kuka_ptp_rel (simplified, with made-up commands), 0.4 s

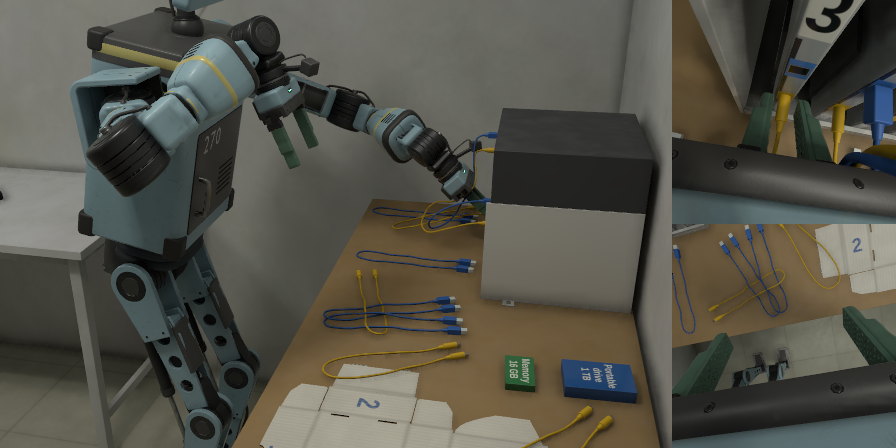R joints 107 67 -60 131 -86 104 -118, 372 -300 1215, 39 0 -92, 0 -100 0, 110. L joints 75 27 -74 75 30 -58 57, 683 178 939, 71 0 -70, 0 -100 0, 22. Torso joints 500. Base. Camera 750 -1577 1632, -22 89 -39, 97 24 -2

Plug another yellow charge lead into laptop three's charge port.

R: PTP_REL {A1 0.04, A2 -0.02, A3 0.02, A4 0.04, A5 0.03, A6 0.03, A7 0.06}
L: PTP_REL {A1 -0.19, A2 1.52, A3 0.28, A4 3.55, A5 -0.28, A6 -1.89, A7 0.93}
L: GRIP(22.4)
SET_base({forward -0.3, left 0.0, turn_left 0.01})
